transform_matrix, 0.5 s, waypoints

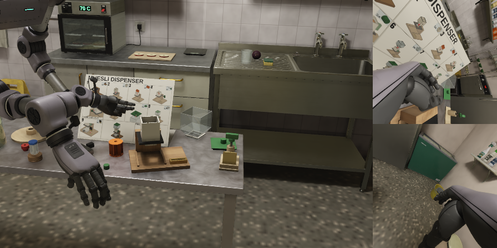R 584 -217 227, 0 0 -100, 100 0 0, 96, tips 15 -12 123, 26 105 124, 5 106 125, -16 106 122, -40 102 103. L 229 390 202, 94 34 -6, 32 -78 54, 15, tips 15 -32 125, 22 -62 125, 5 -61 125, -11 -40 66, -27 -38 59. Base. Camera 1203 -779 756, -47 79 -39, 85 52 3
right matrix: 0.000 1.000 0.000 0.584 1.000 0.000 0.000 -0.217 0.000 0.000 -1.000 0.227; gripper: 0.096; thumb: 0.015 -0.012 0.123; index: 0.026 0.105 0.124; middle: 0.005 0.106 0.125; ring: -0.016 0.106 0.122; little: -0.040 0.102 0.103
left matrix: -0.137 0.320 0.937 0.229 0.522 -0.781 0.343 0.390 0.842 0.536 -0.060 0.202; gripper: 0.015; thumb: 0.015 -0.032 0.125; index: 0.022 -0.062 0.125; middle: 0.005 -0.061 0.125; ring: -0.011 -0.040 0.066; little: -0.027 -0.038 0.059
base: 0.000 0.000 0.000

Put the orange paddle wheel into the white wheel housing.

right matrix: 0.000 1.000 0.000 0.583 1.000 0.000 0.000 -0.217 0.000 0.000 -1.000 0.227
left matrix: 0.271 0.116 0.956 0.168 0.176 -0.982 0.069 0.353 0.946 0.150 -0.286 0.128; gripper: 0.014; thumb: 0.015 -0.032 0.124; index: 0.022 -0.062 0.126
